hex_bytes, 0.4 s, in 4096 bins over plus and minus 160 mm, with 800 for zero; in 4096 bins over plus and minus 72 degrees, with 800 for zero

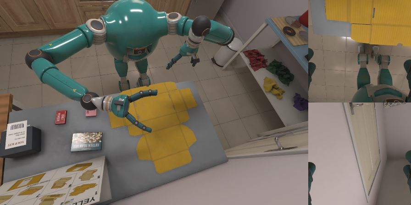R 64 513 198, 99 -9 -14, 13 -14 98, 126, tips 0 -75 146, 12 74 147, -12 74 147. L 235 589 497, -1 100 0, -95 -1 -31, 126, tips 0 75 145, 12 -74 147, -12 -74 147. Base. Camera 798, 14 90 41, 99 -15 0

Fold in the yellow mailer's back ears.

B9191D6BF6399A04DD000800800800800800800800800800800800800800800800000800800800800800800800800800800800800
